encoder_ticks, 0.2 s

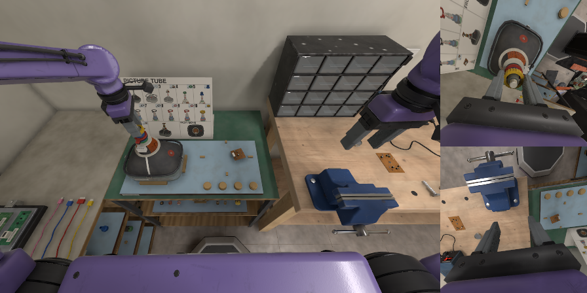R joints 155 83 58 122 -3 -150 102, 351 -348 1098, 0 0 -100, -3 100 0, 60. L joints 159 25 12 104 -11 -73 144, 489 278 1006, 0 0 -100, -97 -24 0, 40. Torso joints 696. Base. Camera 123 -1 1402, 58 -1 -81, -1 -100 0
3811,2992,2713,3435,2013,336,3212,60,3855,2333,2186,3231,1922,1214,3681,40,696,0,0,2048

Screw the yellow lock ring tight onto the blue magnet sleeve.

3811,2992,2713,3436,2013,337,3213,60,3848,2344,2193,3234,1906,1216,3645,30,696,0,0,2048
